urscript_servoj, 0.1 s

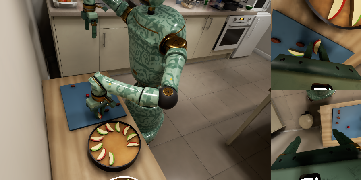R joints 140 43 -101 120 -95 110 -141, 407 -164 271, 0 0 -100, 0 100 0, 110. L joints 84 49 -80 102 111 -107 5, 517 254 27, 0 0 -100, 98 17 0, 21. Torso joints 225. Base. Camera 730 792 704, -46 -60 -65, -85 50 14
servoj([2.4356, 0.7526, -1.7552, 2.0929, -1.6636, 1.9137, -2.4614]) # right
rq_move(0) # right
servoj([1.4642, 0.8633, -1.3967, 1.7735, 1.9337, -1.8637, 0.0921]) # left
rq_move(206) # left
set_torso([0.225])
set_base([0.000, 0.000, 0.0000])

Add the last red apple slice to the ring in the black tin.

servoj([1.4655, 0.8622, -1.3966, 1.7709, 1.9358, -1.8649, 0.0911]) # left
rq_move(213) # left
